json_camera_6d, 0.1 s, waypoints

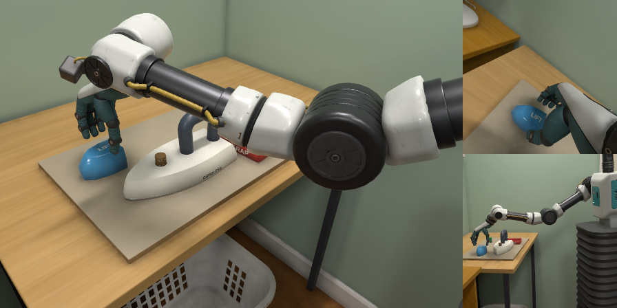R -240 -28 648, -11 86 50, -77 -39 50, 62, tips 15 8 124, 21 85 125, 4 86 126, -12 86 121, -27 87 109. Base. Camera 431, 4 -82 -56
{"arm": {"position": [-0.240, -0.028, 0.648], "rotation": [-0.624, 0.334, -0.706, -0.774, -0.389, 0.500], "gripper": 0.062, "thumb": [0.015, 0.008, 0.124], "index": [0.021, 0.085, 0.125], "middle": [0.004, 0.086, 0.126], "ring": [-0.012, 0.086, 0.121], "little": [-0.027, 0.087, 0.109]}, "base": [0.000, 0.000, 0.000]}

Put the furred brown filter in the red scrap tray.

{"arm": {"position": [-0.197, -0.039, 0.624], "rotation": [-0.578, 0.390, -0.717, -0.809, -0.388, 0.441], "gripper": 0.040, "thumb": [0.015, 0.020, 0.124], "index": [0.021, 0.073, 0.125], "middle": [0.004, 0.074, 0.126], "ring": [-0.012, 0.074, 0.121], "little": [-0.027, 0.076, 0.109]}, "base": [0.000, 0.000, 0.000]}
